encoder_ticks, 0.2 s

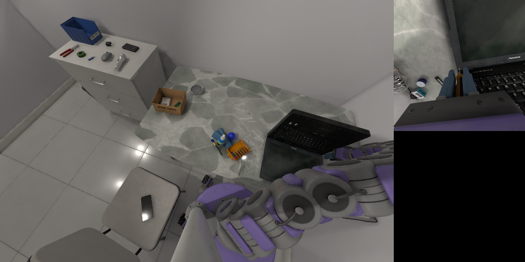R joints 18 20 14 14 -4 17 -53, 596 -347 70, 21 4 -98, -20 98 0, 19. Torso joints 18. Base. Camera 27 171 796, 38 24 -89, 54 -84 0
2250,2278,2211,2212,2000,2241,1440,19,18,0,0,2048

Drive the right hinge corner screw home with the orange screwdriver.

2250,2279,2212,2212,2001,2240,1439,0,18,0,0,2048
